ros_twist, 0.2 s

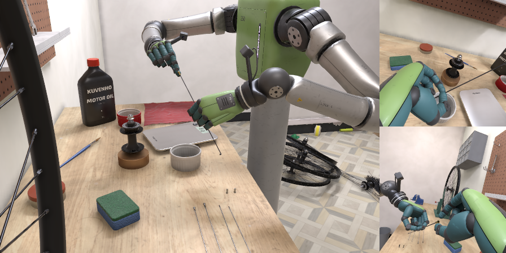R 443 158 259, -15 81 -57, 38 58 72, 4, tips 15 33 124, 15 60 126, 7 43 74, -10 41 66, -21 39 59. L 426 285 159, 11 -76 -64, -99 -14 -1, 0, tips 18 -39 106, 19 -51 108, 7 -44 68, -10 -42 60, -22 -40 54. Camera 743 1043 469, -33 -86 -38, -93 36 0

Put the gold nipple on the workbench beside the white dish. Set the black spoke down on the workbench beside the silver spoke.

right_twist: {linear: {x: 0.004, y: -0.007, z: 0.003}, angular: {x: -0.28, y: 1.74, z: -1.29}}
right_gripper: {position: 0.004}
right_thumb: {thumb_x: 0.000, thumb_y: 0.000, thumb_z: 0.000}
right_index: {index_x: 0.000, index_y: 0.000, index_z: 0.000}
right_middle: {middle_x: 0.000, middle_y: 0.000, middle_z: 0.000}
right_ring: {ring_x: 0.000, ring_y: 0.000, ring_z: 0.000}
right_little: {little_x: 0.000, little_y: 0.000, little_z: 0.000}
left_twist: {linear: {x: 0.000, y: 0.000, z: 0.000}, angular: {x: 0.00, y: 0.00, z: 0.00}}
left_gripper: {position: 0.000}
left_thumb: {thumb_x: 0.000, thumb_y: 0.000, thumb_z: 0.000}
left_index: {index_x: 0.000, index_y: 0.000, index_z: 0.000}
left_middle: {middle_x: 0.000, middle_y: 0.000, middle_z: 0.000}
left_ring: {ring_x: 0.000, ring_y: 0.000, ring_z: 0.000}
left_little: {little_x: 0.000, little_y: 0.000, little_z: 0.000}
